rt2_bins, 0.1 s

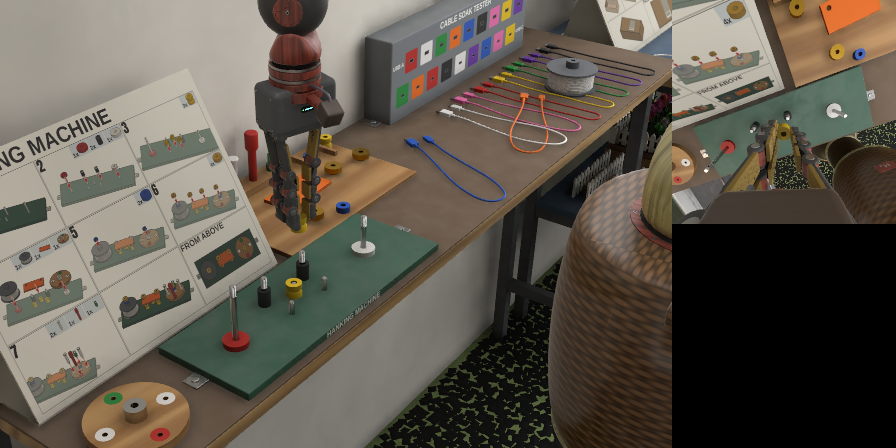R 493 234 129, 0 -1 -100, -35 -94 1, 19. Base. Camera -178 1136 761, 48 -71 -51, -83 -56 0

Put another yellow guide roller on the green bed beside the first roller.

0 123 142 125 128 128 128 255 128 128 128
